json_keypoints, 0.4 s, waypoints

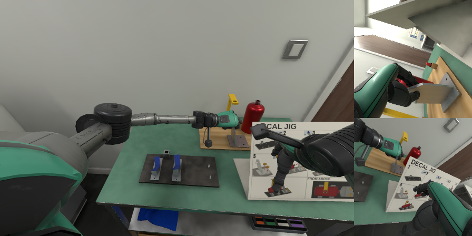R 424 -75 236, 0 0 -100, 100 0 0, 96, tips 15 -12 123, 21 106 124, 4 106 125, -13 107 122, -28 104 102. L 690 74 130, 70 -17 -70, -24 86 -45, 6, tips 15 -35 125, 24 -55 126, 6 -55 126, -10 -40 66, -21 -39 60. Base. Head 30 34. Camera 97 44 584, 69 41 -60, 50 -87 -2
{"right": {"points": [424.0, -74.9, 356.1, 365.9, -74.9, 236.2, 481.9, -74.9, 236.1], "thumb": [15.0, -12.0, 123.1], "index": [21.1, 105.6, 124.2], "middle": [4.0, 106.3, 125.3], "ring": [-12.5, 106.7, 121.6], "little": [-28.1, 104.4, 102.2]}, "left": {"points": [606.1, 94.8, 213.7, 686.6, 85.0, 124.3, 692.7, 62.9, 135.9], "thumb": [15.5, -34.5, 124.6], "index": [23.9, -55.4, 125.8], "middle": [6.3, -55.0, 126.2], "ring": [-9.7, -40.1, 66.1], "little": [-21.3, -39.5, 59.7]}, "base": [0.0, 0.0, 0.000], "head": [0.519, 0.601]}

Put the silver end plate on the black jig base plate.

{"right": {"points": [424.2, -74.8, 356.1, 366.1, -74.8, 236.2, 482.1, -74.8, 236.1], "thumb": [14.9, -12.0, 123.1]}, "left": {"points": [606.6, 94.9, 217.1, 687.7, 82.7, 128.9, 692.5, 65.5, 137.9], "thumb": [16.5, -51.8, 118.3], "index": [22.2, -47.9, 122.2], "middle": [5.4, -46.9, 121.1], "ring": [-9.7, -40.1, 63.6], "little": [-21.3, -39.5, 57.7]}}
